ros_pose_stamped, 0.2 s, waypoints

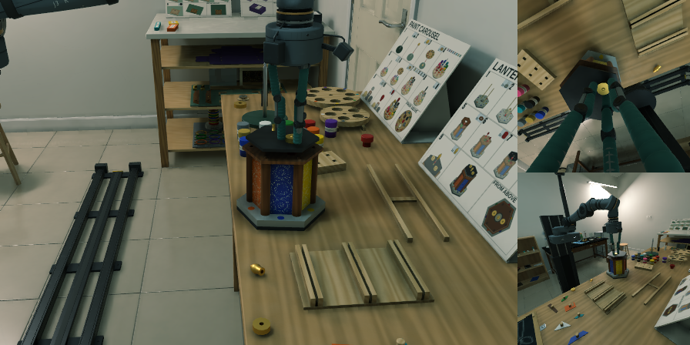R 720 132 1008, 1 0 -100, 31 -95 0, 25. Base. Camera 569 -766 1360, 9 90 -43, 100 -9 0
pose: {position: {x: 0.7196, y: 0.1316, z: 1.0077}, orientation: {x: 0.988, y: 0.155, z: 0.007, w: 0.000}}
gripper: {position: 0.0247}
base: {forward: 0.0000, left: 0.0000, turn_left: 0.000}

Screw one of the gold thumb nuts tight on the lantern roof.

pose: {position: {x: 0.7191, y: 0.1320, z: 1.0079}, orientation: {x: 0.996, y: -0.092, z: 0.003, w: -0.001}}
gripper: {position: 0.0191}
base: {forward: 0.0001, left: -0.0001, turn_left: 0.000}
